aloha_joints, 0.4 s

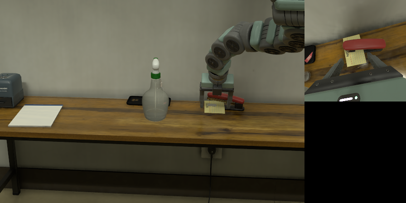R joints -62 -1 31 18 37 -20 -123, 650 118 31, 51 -1 -86, -2 -100 0, 87. Torso joints 106. Base. Camera -912 229 599, 94 8 -34, 8 -100 0
[-1.088, -0.018, 0.533, 0.316, 0.650, -0.349, -2.139, 0.79, 0.106, 0.000, 0.000, 0.000]

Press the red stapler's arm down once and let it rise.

[-0.879, 0.009, 0.521, 0.380, 0.625, -0.413, -2.214, 0.43, 0.106, 0.000, 0.000, 0.000]
